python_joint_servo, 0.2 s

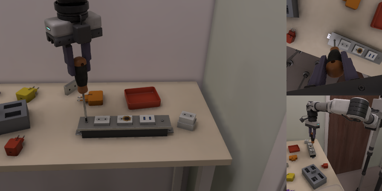R joints -60 110 90 110 73 84 -106, 706 29 197, 3 2 -100, 83 -55 1, 28. Torso joints 552. Base. Camera 208 -280 474, 81 24 -53, 30 -95 2
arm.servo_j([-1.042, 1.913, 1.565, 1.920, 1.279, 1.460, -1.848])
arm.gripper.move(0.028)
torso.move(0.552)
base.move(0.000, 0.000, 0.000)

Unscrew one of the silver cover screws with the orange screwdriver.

arm.servo_j([-1.037, 1.905, 1.578, 1.916, 1.281, 1.457, -1.849])
arm.gripper.move(0.019)
